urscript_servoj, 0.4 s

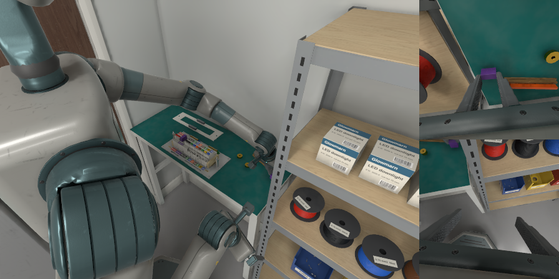R joints -18 9 -17 143 0 -95 20, 373 -163 132, 46 12 -88, 3 -99 -12, 128. L joints 60 15 -95 73 -136 63 84, 695 57 36, 35 1 -94, -20 98 -7, 35. Torso joints 902. Base. Camera 122 -442 883, 34 67 -66, 87 -49 -5
servoj([-0.3120, 0.1561, -0.2934, 2.4968, 0.0086, -1.6540, 0.3433]) # right
rq_move(0) # right
servoj([1.0520, 0.2696, -1.6554, 1.2774, -2.3742, 1.0948, 1.4678]) # left
rq_move(185) # left
set_torso([0.902])
set_base([0.000, 0.000, 0.0000])

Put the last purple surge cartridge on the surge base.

servoj([-0.3112, 0.1559, -0.2936, 2.5000, 0.0085, -1.6578, 0.3433]) # right
servoj([1.1544, 0.5813, -1.7168, 1.6632, -2.2458, 1.0746, 1.1748]) # left
rq_move(210) # left
set_torso([0.901])
set_base([0.000, 0.000, -0.0002])
